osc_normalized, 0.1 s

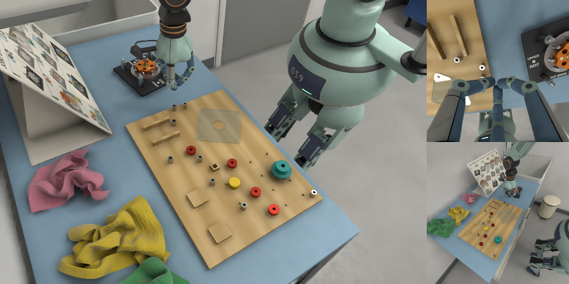R 459 -100 72, 0 -1 -100, -63 -77 0, 4, tips 0 -14 143, 7 4 142, -7 4 142. Base. Camera 739 479 606, -38 -52 -77, -85 53 6

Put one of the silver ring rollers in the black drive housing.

[-0.012, 0.071, -0.037, 0.005, 0.005, -0.048, 0.70, 0.000, 0.000, 0.000, 0.000, 0.000, 0.000, 0.000, 0.000, 0.000, 0.000, 0.000, 0.000]
